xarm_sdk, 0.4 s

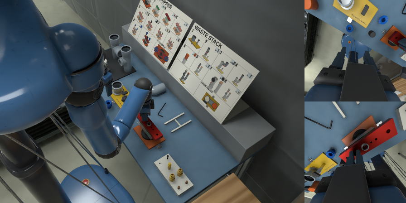R 413 -71 107, 0 0 -100, -59 -81 0, 9. L 337 132 201, 0 0 -100, 18 -98 0, 57. Base. Camera -120 -689 1204, 44 47 -77, 72 -69 0
right.set_servo_cartesian([413.0, -71.1, 107.5, 179.8, -0.1, -36.3])
right.set_gripper_position(79)
left.set_servo_cartesian([337.2, 131.6, 201.5, -180.0, 0.0, 10.2])
left.set_gripper_position(512)
base.move(0.0, 0.0, 0.0)

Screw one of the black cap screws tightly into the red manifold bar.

right.set_servo_cartesian([414.7, -71.0, 106.2, 179.8, -0.1, -91.7])
right.set_gripper_position(0)
left.set_servo_cartesian([337.7, 131.5, 201.3, -180.0, 0.0, 10.2])
base.move(0.0, 0.1, 0.0)
